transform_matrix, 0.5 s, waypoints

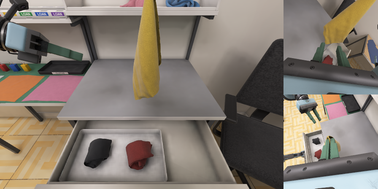R 601 -36 539, 15 70 -70, 99 -11 10, 2. L 558 183 383, 29 -83 -48, -78 -49 38, 34. Base. Head 0 42. Camera 242 0 524, 74 0 -67, 0 -100 0
right matrix: 0.006 0.988 0.152 0.601 0.709 -0.111 0.696 -0.036 0.705 0.104 -0.702 0.539; gripper: 0.002
left matrix: 0.553 -0.781 0.290 0.558 -0.263 -0.494 -0.829 0.183 0.791 0.382 -0.479 0.383; gripper: 0.034
base: 0.000 0.000 0.000
head: 0.002 0.732

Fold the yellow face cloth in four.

right matrix: 0.004 0.988 0.153 0.601 0.710 -0.110 0.696 -0.036 0.704 0.105 -0.702 0.540; gripper: 0.000
left matrix: 0.285 -0.924 0.255 0.548 -0.245 -0.327 -0.913 0.180 0.927 0.197 -0.320 0.356
